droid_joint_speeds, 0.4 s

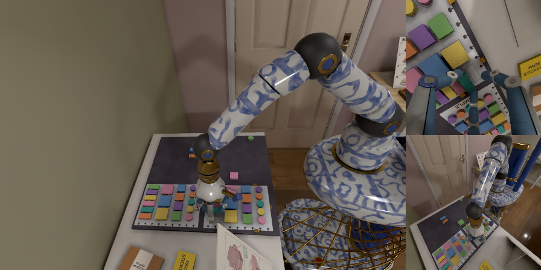R joints -15 41 4 91 12 45 -21, 548 204 42, 0 19 -98, 86 50 10, 43, tips 0 -31 147, 22 13 146, -26 16 147. Torso joints 519. Base. Camera 473 565 715, 14 -72 -68, -99 -9 -11

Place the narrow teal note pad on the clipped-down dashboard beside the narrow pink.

[0.00, 0.06, 0.00, 0.02, 0.01, -0.08, 0.00, 0.72, 0.000, 0.000, 0.000, 0.000, 0.000, 0.000, 0.000, 0.000, 0.000, 0.000, 0.000, 0.000, 0.000]
